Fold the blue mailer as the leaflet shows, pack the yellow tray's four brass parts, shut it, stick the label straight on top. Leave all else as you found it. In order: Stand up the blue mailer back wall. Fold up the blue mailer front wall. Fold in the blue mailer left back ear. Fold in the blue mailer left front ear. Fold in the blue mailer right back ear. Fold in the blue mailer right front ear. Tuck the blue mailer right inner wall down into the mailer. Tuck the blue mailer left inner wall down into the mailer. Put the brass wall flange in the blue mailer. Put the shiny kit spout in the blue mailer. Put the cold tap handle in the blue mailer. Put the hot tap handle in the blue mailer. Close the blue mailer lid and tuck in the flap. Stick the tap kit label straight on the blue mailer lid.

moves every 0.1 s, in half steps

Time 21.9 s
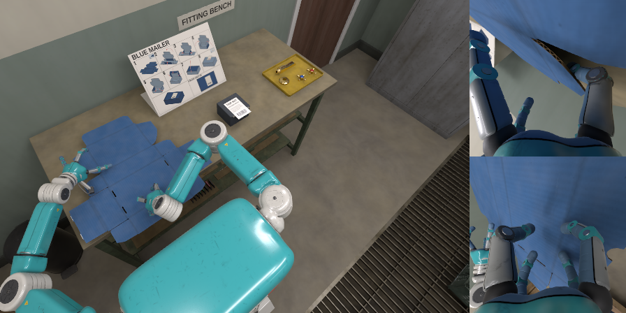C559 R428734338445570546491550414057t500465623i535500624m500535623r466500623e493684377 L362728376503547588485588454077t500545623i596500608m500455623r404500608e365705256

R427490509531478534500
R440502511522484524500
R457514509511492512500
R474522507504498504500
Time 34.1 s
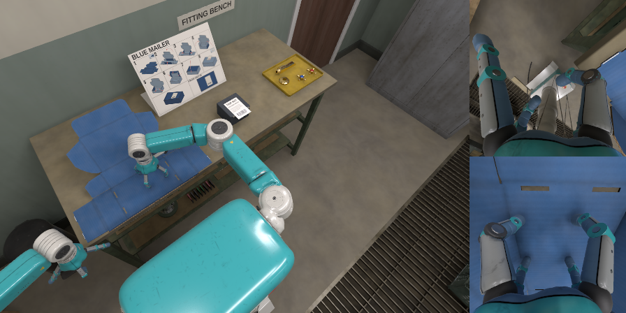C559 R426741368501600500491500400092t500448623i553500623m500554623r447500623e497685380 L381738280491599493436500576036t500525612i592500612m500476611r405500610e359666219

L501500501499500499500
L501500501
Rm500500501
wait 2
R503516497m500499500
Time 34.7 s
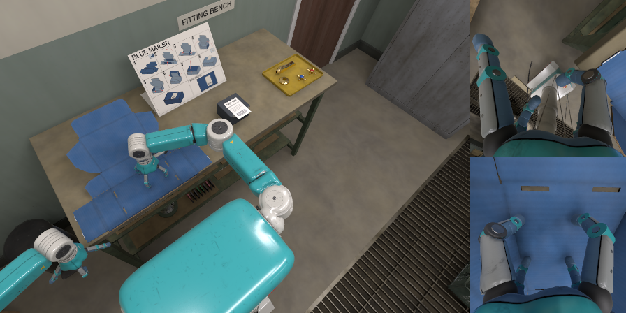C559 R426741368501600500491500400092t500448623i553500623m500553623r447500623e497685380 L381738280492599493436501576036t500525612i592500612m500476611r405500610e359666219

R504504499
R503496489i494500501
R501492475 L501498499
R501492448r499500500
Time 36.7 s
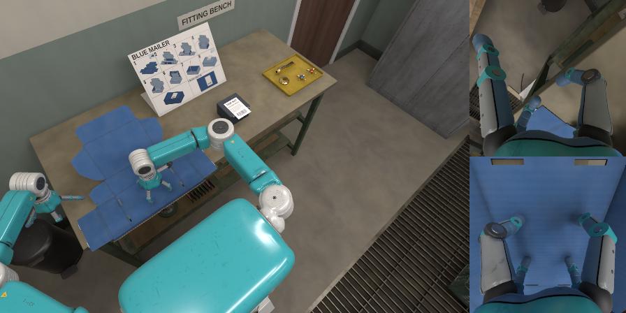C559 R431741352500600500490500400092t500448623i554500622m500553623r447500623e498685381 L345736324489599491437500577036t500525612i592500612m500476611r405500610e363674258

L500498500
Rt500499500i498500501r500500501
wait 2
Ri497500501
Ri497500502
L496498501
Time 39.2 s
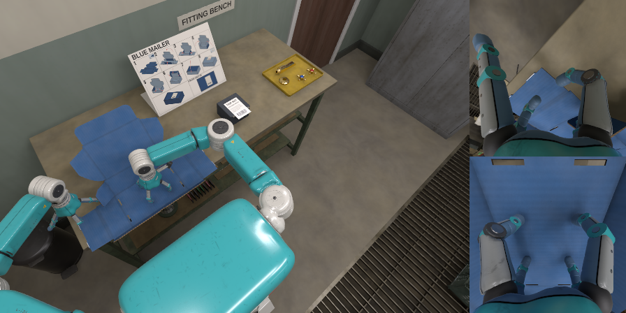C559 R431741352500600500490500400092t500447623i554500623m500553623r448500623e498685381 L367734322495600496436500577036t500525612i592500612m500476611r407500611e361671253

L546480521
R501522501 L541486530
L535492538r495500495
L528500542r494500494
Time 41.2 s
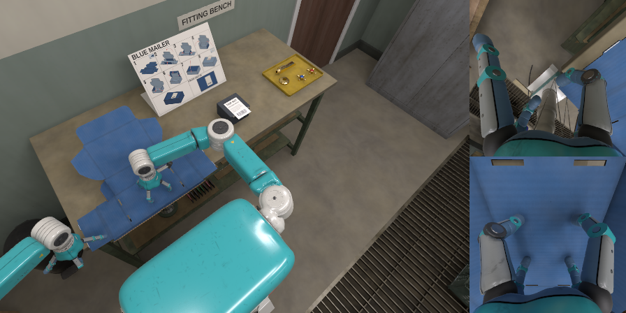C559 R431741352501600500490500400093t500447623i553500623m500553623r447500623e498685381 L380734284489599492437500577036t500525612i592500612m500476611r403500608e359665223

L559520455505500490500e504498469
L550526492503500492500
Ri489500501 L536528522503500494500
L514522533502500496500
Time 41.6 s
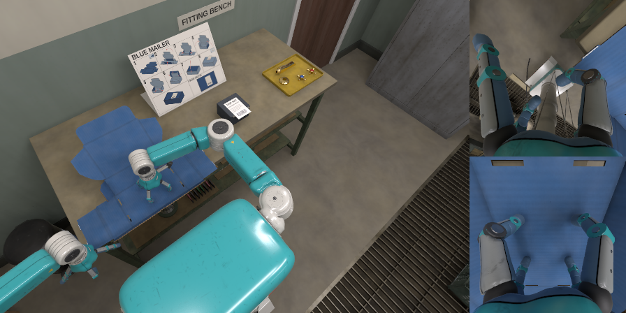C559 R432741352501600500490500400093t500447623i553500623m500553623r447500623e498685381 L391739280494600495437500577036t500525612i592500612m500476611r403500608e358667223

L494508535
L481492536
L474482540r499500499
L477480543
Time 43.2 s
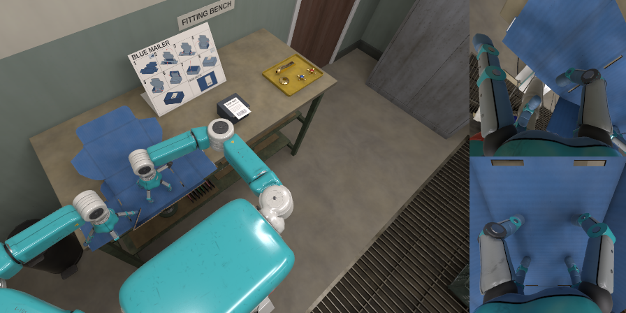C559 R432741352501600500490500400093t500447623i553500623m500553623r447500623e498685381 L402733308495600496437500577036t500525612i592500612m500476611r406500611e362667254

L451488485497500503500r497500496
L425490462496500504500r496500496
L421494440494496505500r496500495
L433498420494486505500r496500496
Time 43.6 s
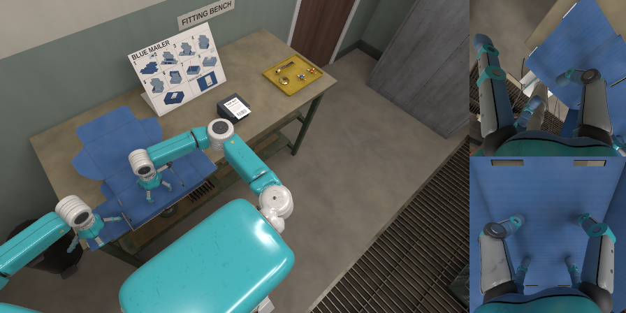C559 R431741352501600500490500400093t500447623i553500623m500553623r447500623e498685381 L389731300492599493436500577036t500525612i592500612m500476611r405500610e359665242

L450498413494478505500
Rr501500501 L465500423494478505500r497500497
L477500445496482504500
Rm500500501 L489500473
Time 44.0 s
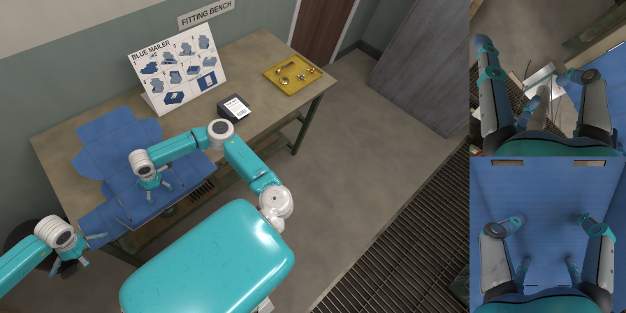C559 R432741352501600500490500400093t500447623i553500623m500553623r447500623e498685381 L382731285490599489426500567036t500525612i592500612m500476611r405500610e359664225

hold
L500498503500500500500i502500498
Ri487500501
R501514501r502500501 L499492501i504500496
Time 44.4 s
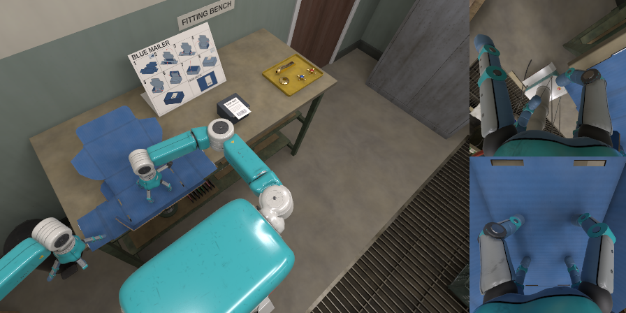C559 R432741352501600500490500400093t500447623i553500623m500553623r447500623e498685381 L381731283490599488424500565036t500525612i591500613m500476611r405500610e359664224

R501492501 L499472501
R501460501 L500448503500502500500e507474496
R504422502501496501500i497500500r501500500 L504426507500508500500e509466498
R518406511501490501500i508500500r499500500 L510418517500518497500e508468509
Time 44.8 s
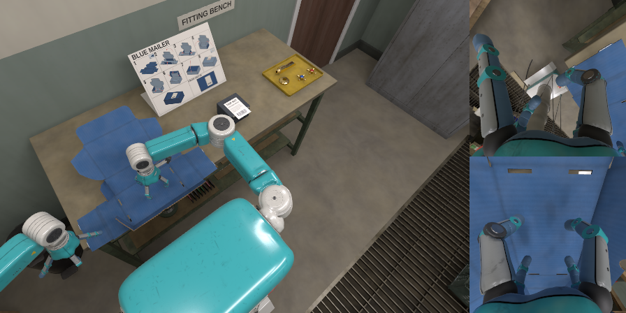C559 R432730353500600500492500400093t500447623i543500624m500553624r448500624e498681381 L381719285490599489427500568036t500525612i592500612m500476611r405500610e360659223

R541424536501480499500i510500499 L519430542502540493500e506478533
R561450558500468497500t500501500i508500499 L528448566505558490500e503488554
R572468567502462496500 L532462577503568489500e503494565
R576476569502460496500 L532470577503570489500
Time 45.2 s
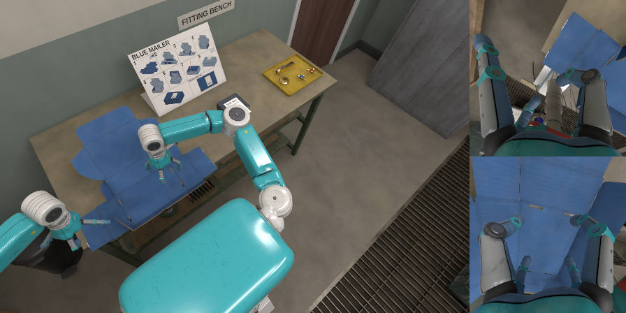C559 R443721363502600501512501401092t500447623i552500623m500553624r448500624e510674388 L386710297493600494457502590036t500525612i592500612m500476611r405500610e361656233

R577478570502460496500i501500500 L532472577505570487500
R576480572502460496500 L529474571505564490500
R575478570502460496500 L524480556505552493500
R571480563502462496500e572484510 L517486539503536494500
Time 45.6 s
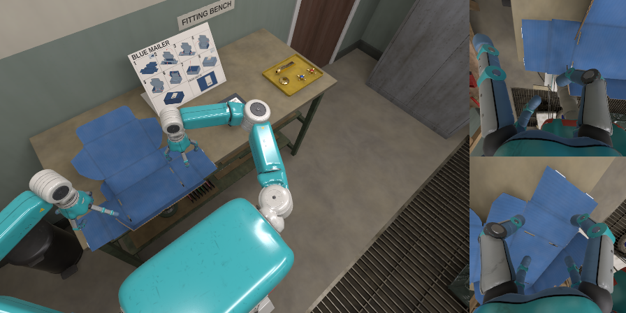C559 R461716381504600503544501410092t500448623i552500623m500553624r447500624e528673393 L392704314499600499505501600036t500525612i592500612m500476611r405500610e363657247

R557482551502468496500 L509492519502518496500
R541486536502478496500
R519492518501488499500
R507496505
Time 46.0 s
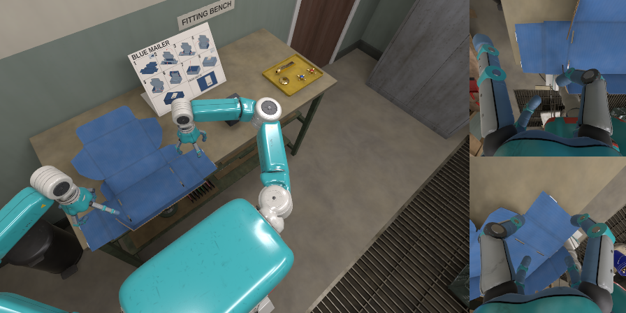C559 R468714388506600504556500417092t500448623i552500623m500553624r447500624e537671394 L393704315501600500510500600036t500525612i592500612m500476611r405500610e363657249

R501498499
hold
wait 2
L502496496
R499498499 L503496494
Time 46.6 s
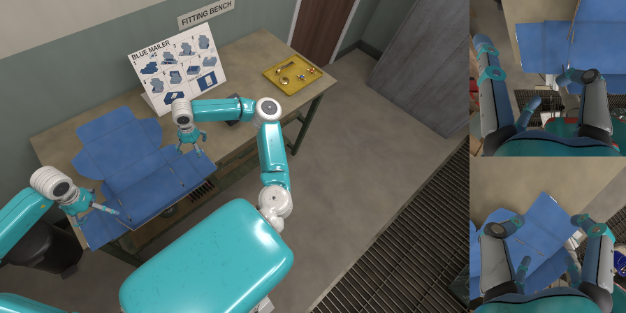C559 R468714388506600504556500417092t500448623i552500623m500553624r447500624e537671394 L393704315501600500510500600036t500525612i592500612m500476611r405500610e363657249

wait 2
R501498499
Rt500498501i504500500m500502500r496500500
Rt500492502i517500499m500507501r487500499
Rt500488501i527500496m500514500r471500494
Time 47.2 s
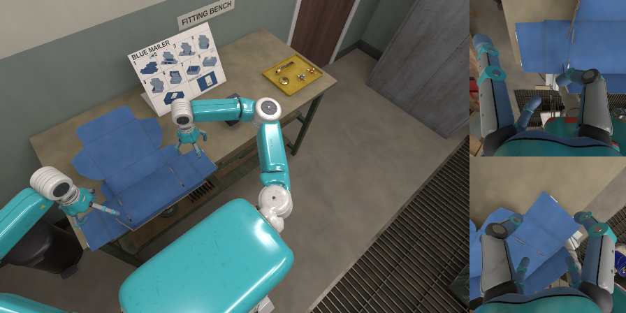C559 R468715388506600504556501417102t500442625i563500623m500558624r439500624e537671394 L393704315501600500510500600036t500525612i592500612m500476611r405500610e363657249

Rt500486500i535500488m500516500r464500487
Rt500487498i524500490m500513499r475500489
Rt500493499i513500492r486500491
Rt500496499i507500494r494500496
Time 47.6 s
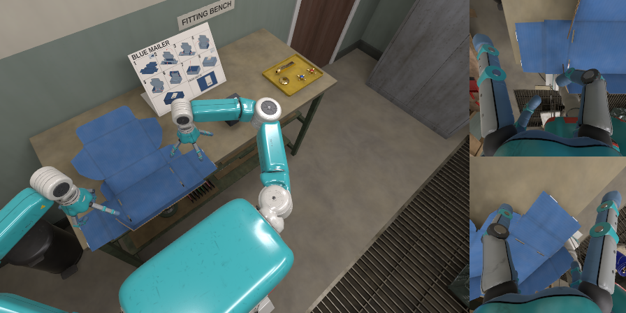C559 R468715388506600504556500417126t500428623i591500613m500573623r409500612e537671394 L393704315501600500510500600036t500525612i592500612m500476611r405500610e363657249

Rt500499500i503500497
Ri506500494r497500498
Rr497500498 Lt500503502i502500498m500497503r499500499
Lt500513509i496500503m500485511r506500505
Ri505500495 Lt500529513i488500508m500467514r514500510
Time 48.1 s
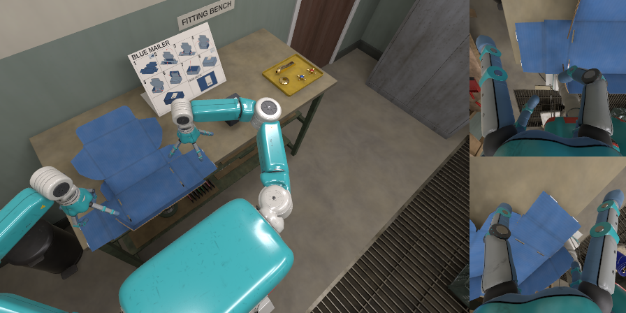C559 R468715388506600504556500417126t500427623i593500611m500573623r404500608e537671394 L393704315501600500510500600045t500529615i590500614m500471616r407500612e363657249

Ri503500497 Lt500537509i484500509m500462509r519500511
Ri503500497 Lt500533502i487500506m500468501r515500508
Lt500520498i494500502m500481497r508500503
Li499500499r501500499
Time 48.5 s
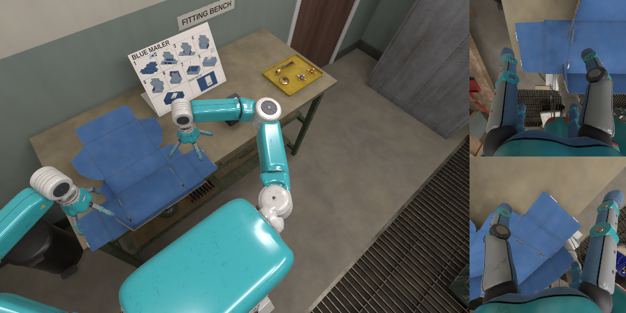C559 R468715388506600504556500417126t500427623i593500612m500573623r403500608e537671394 L393704315501600500510500600126t500571624i570500626m500430624r430500626e363657249

Li502500498r498500498
Rt500502500m500498500 Lt500499500i502500498m500501500r498500498
R502500511t500510500m500489500 L511500512t500489500i494500497m500510500r506500497
R506504530501498499500t500511500m500488500 L524502532t500488500i492500497m500512500r508500497
R508506544503496497500t500510499m500490499 L540506556t500489499m500511499
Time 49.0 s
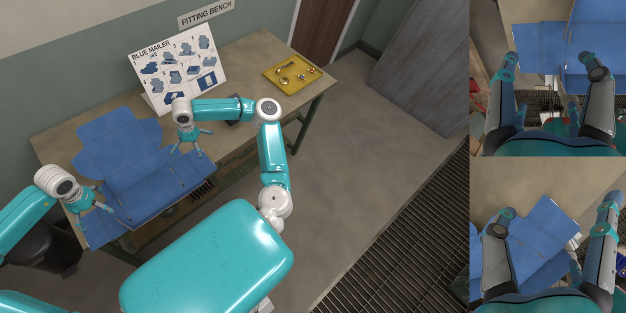C559 R468715391506600505557501418114t500436624i593500612m500564624r403500608e537671394 L395704318501600500510500600113t500563624i562500626m500437624r438500626e364657253

R508506547503496497500t500508499m500490499 L552508572t500493499i496500497m500510499r504500497e532500579
R506506548503496497500t500506500m500489500 L557512578t500494500i492500499m500511500r508500499e540502585
R506506548501496499500t500505500m500488500 L557518578t500495500i490500499m500505500r511500499e544506581
R508506547501496499500t500506500m500488500 L544540563t500494500i496500500m500505500r505500500
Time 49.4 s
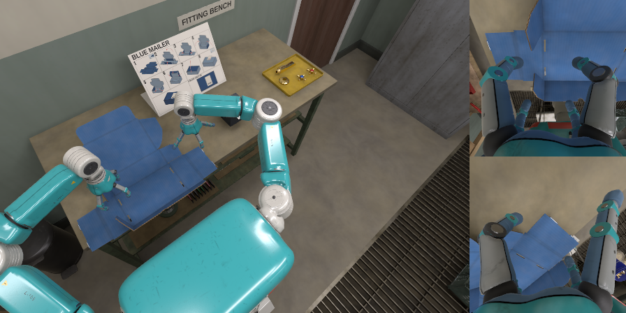C559 R470717401508599506559500420093t500445623i593500612m500551623r403500608e538672394 L406708334500600499510500600093t500554623i553500623m500448623r447500623e372658270

R508506547503496497500t500507500m500488497 L528558542501500499500t500494500i496500500r504500500
R505506547503496497500t500508500m500488493 L515572522t500499501i492500500m500510500r508500500
R504506545503496497500t500508500m500487489 L504576510t500504500i499500500m500501500r501500500
R504510545t500508498m500489491 L500578506t500501500i497500500m500502500r503500500
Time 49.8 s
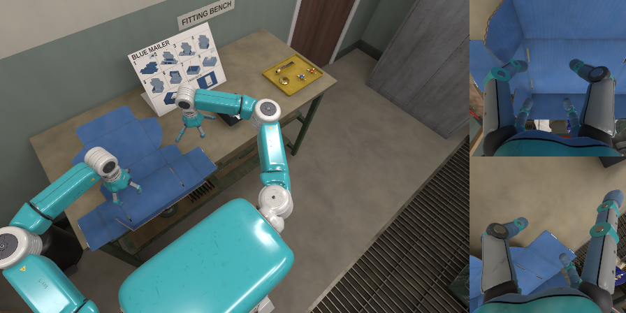C559 R471719412510599508562500421067t500454623i593500612m500535617r403500608e537673394 L410723341501600500510500600084t500552623i547500623m500454623r453500623e375666277

R501514543503498497500t500508495m500490494 L499578501t500497500i501500500m500497500r498500500
R498516534501498499500t500510492m500497498 L500566500t500496500
R495516524t500512490m500496499 L500548500i501500500
R494518517t500511493 L500534500
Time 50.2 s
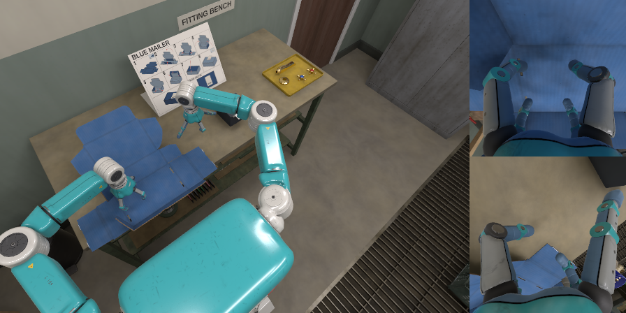C559 R470723419511599508563500422049t500465617i593500612m500527611r403500608e534675394 L410737341501600500510500599084t500549623i548500623m500452623r452500623e374674279

R492518515501498499500t500508496 L500526500
R491520514t500500502i503500497m500495498r501500501 L501522499
R491522511t500493503m500499500r501500500 L501522499
R490522509t500499499i504500497 L501522499
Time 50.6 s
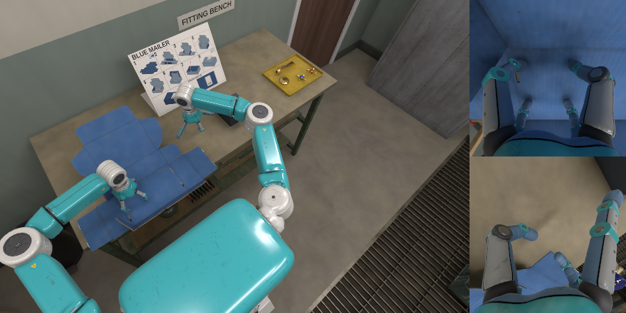C559 R468728423511599509563500423039t500470614i592500612m500523610r404500609e531678394 L410741342500600500510500600084t500549623i548500623m500451623r451500623e374676279

R488522511t500503497
R491516511r498500498 Lm500500501
Rt500504499 Lr500500501
Rr498500498
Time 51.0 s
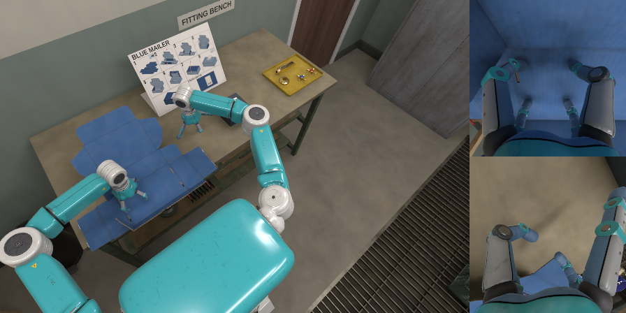C559 R467732424511599509564500423037t500474611i596500609m500524611r407500612e529680394 L410741342500600500510500600084t500549623i548500622m500451622r451500622e375676279

Li501500501
Li501500502
Rr498500498 Lm500500502
Rr498500498 Lr500500502
R498496504
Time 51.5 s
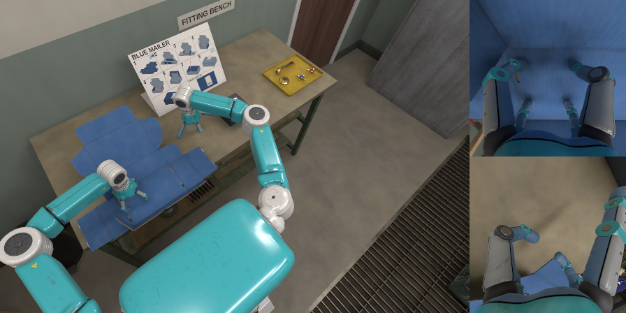C559 R467732424511599509564500423035t500475611i596500608m500524611r409500613e529679394 L410741342500600500510500600084t500549623i548500623m500451623r451500623e375676279

hold
Rr496500497
hold
hold
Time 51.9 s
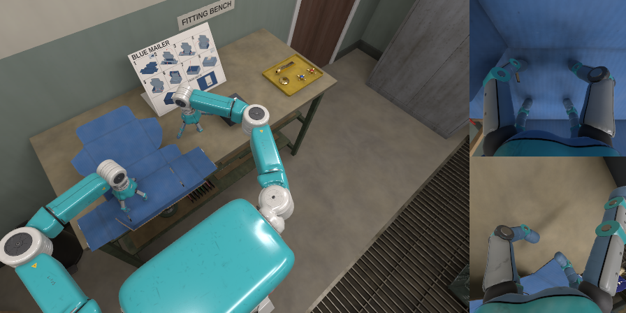C559 R467731425511599509563500423035t500475611i596500608m500524611r408500612e528679394 L410741342500600500510500600084t500549623i548500623m500452624r452500623e375676279

R486516491497500506500r497500497
R473534482494500508500r497500497 Li502500501
R470546479494500508500r497500497 Lm500499500r499500500
R474544478494500505500
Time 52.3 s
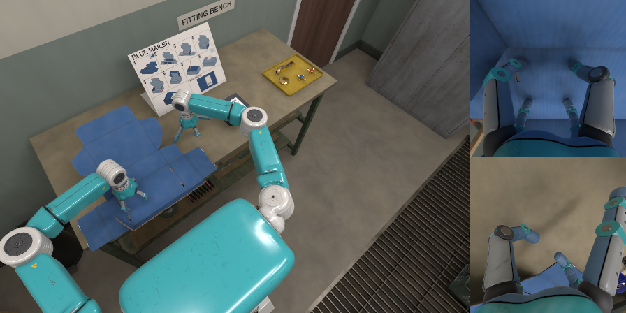C559 R462738421507600506563501423035t500475611i596500608m500524611r407500611e527683393 L410741342500600500510500600084t500549623i548500623m500451624r452500623e375676279

R493526471497500503500
R512508465
R527492462e539488508
R532484460r498500498
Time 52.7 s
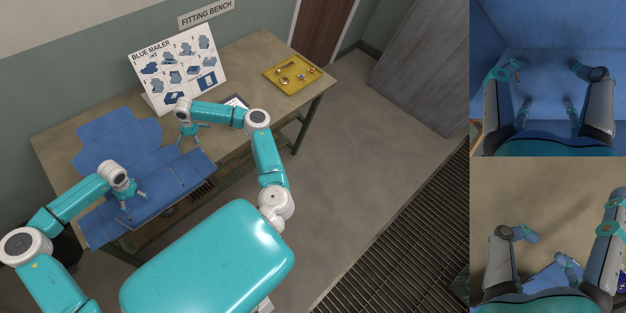C559 R463741415505600505563501423035t500475611i596500608m500524611r407500611e532684394 L410741342499600500510500600084t500549623i549500623m500451623r452500623e375676279

R525478459
R515474457r497500497
R503472456 Li502500500r498500501
R492472456r495500496
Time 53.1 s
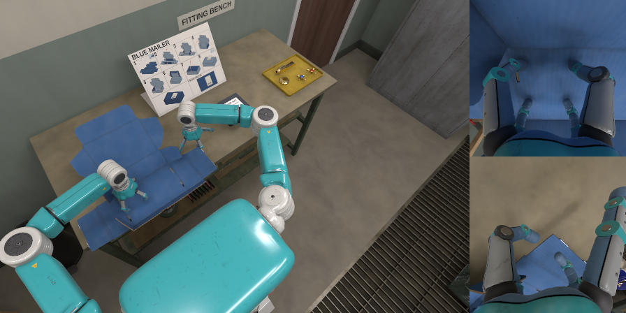C559 R467735405505600505563501423035t500475611i596500608m500524611r409500613e537681395 L410741342499600500510500600084t500549623i549500623m500451623r452500623e375676279

R481476458r494500495
R474478459 Li502500501
R465482464r495500495
R456488470r495500495
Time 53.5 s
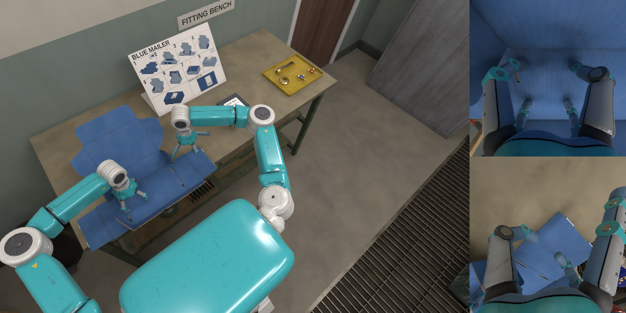C559 R463731397505600505563501423035t500475611i596500608m500524611r406500611e532680394 L410741342500600500510500600084t500549623i549500623m500451623r452500623e375676279

R451498479r495500494 Lm500500501
R450508486
R451512491r494500493
R459512494r494500493
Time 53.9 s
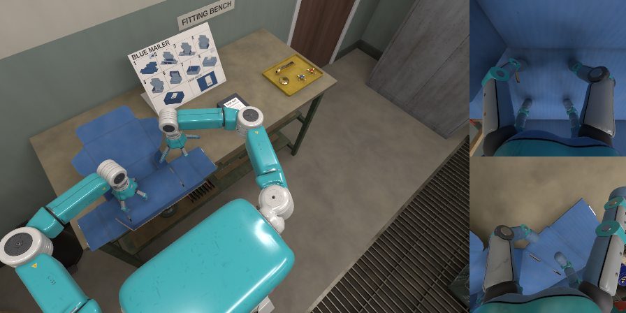C559 R452732392505600505563501423035t500475611i596500608m500524611r405500610e522681392 L410741342500600500510500599084t500549623i549500623m500451623r452500623e375676279

R497498503r494500493 Lr497500501
R539484516503500497500r494500492
R570482536503502494500r494500493e563480513
R584490548505502493500r496500494
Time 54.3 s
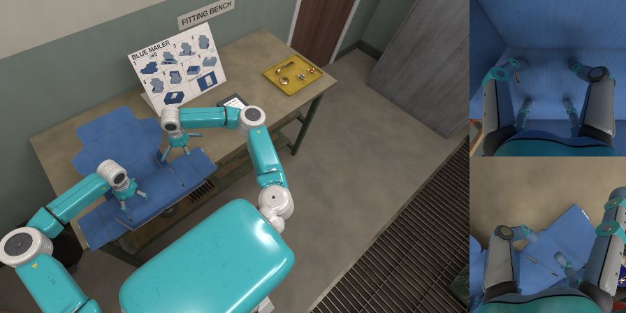C559 R456731394506600506563501423035t500475611i596500608m500524611r402500607e527680393 L410741342500600500510500599084t500549623i549500623m500451623r452500623e375676279

R594496544506502492500r499500498 Lr497500501
R601502527506504489500r501500501
R599504493
R594508461502500496500
